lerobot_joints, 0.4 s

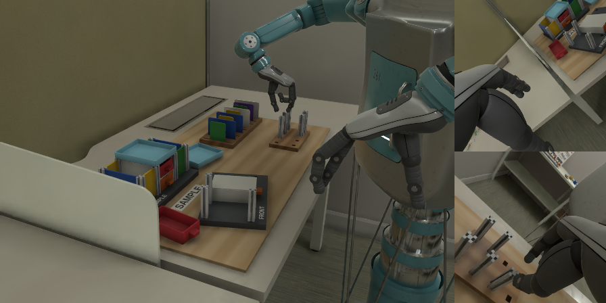R joints 40 86 -56 105 111 -98 -134, 245 -432 874, -7 4 -100, -87 48 8, 12, tips 15 28 125, 15 66 125, 6 44 74. L joints 52 119 -52 139 106 -36 -8, 329 362 1022, 0 0 -100, -87 50 0, 96, tips 15 12 123, 21 -106 124, 4 -106 125. Torso joints 296. Base. Camera 561 808 1278, -11 -91 -40, -99 11 2
{"right_j1.pos": 40.0, "right_j2.pos": 85.9, "right_j3.pos": -55.5, "right_j4.pos": 105.4, "right_j5.pos": 110.6, "right_j6.pos": -97.8, "right_j7.pos": -134.4, "right_grip.pos": 12, "right_thumb_x.pos": 15.2, "right_thumb_y.pos": 28.0, "right_thumb_z.pos": 124.6, "right_index_x.pos": 15.1, "right_index_y.pos": 65.8, "right_index_z.pos": 125.3, "right_middle_x.pos": 5.9, "right_middle_y.pos": 43.8, "right_middle_z.pos": 74.1, "left_j1.pos": 51.9, "left_j2.pos": 118.8, "left_j3.pos": -52.1, "left_j4.pos": 138.7, "left_j5.pos": 105.7, "left_j6.pos": -35.6, "left_j7.pos": -7.8, "left_grip.pos": 100, "left_thumb_x.pos": 15.2, "left_thumb_y.pos": 12.0, "left_thumb_z.pos": 123.1, "left_index_x.pos": 21.2, "left_index_y.pos": -105.7, "left_index_z.pos": 124.2, "left_middle_x.pos": 4.1, "left_middle_y.pos": -106.2, "left_middle_z.pos": 125.3, "t1.pos": 295.9, "forward.pos": 0.0, "left.pos": 0.0, "turn_left.pos": 0.0}

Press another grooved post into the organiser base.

{"right_j1.pos": 39.8, "right_j2.pos": 85.6, "right_j3.pos": -55.7, "right_j4.pos": 105.2, "right_j5.pos": 110.0, "right_j6.pos": -97.7, "right_j7.pos": -134.5, "right_grip.pos": 12, "right_thumb_x.pos": 15.3, "right_thumb_y.pos": 28.0, "right_thumb_z.pos": 124.7, "right_index_x.pos": 14.9, "right_index_y.pos": 65.4, "right_index_z.pos": 125.2, "right_middle_x.pos": 5.8, "right_middle_y.pos": 44.0, "right_middle_z.pos": 74.4, "left_j1.pos": 51.8, "left_j2.pos": 118.8, "left_j3.pos": -52.1, "left_j4.pos": 138.7, "left_j5.pos": 105.7, "left_j6.pos": -35.7, "left_j7.pos": -7.8, "left_grip.pos": 100, "left_thumb_x.pos": 15.2, "left_thumb_y.pos": 12.0, "left_thumb_z.pos": 123.1, "left_index_x.pos": 21.2, "left_index_y.pos": -105.7, "left_index_z.pos": 124.2, "left_middle_x.pos": 4.1, "left_middle_y.pos": -106.2, "left_middle_z.pos": 125.3, "t1.pos": 295.9, "forward.pos": -0.2, "left.pos": -0.2, "turn_left.pos": 0.0}
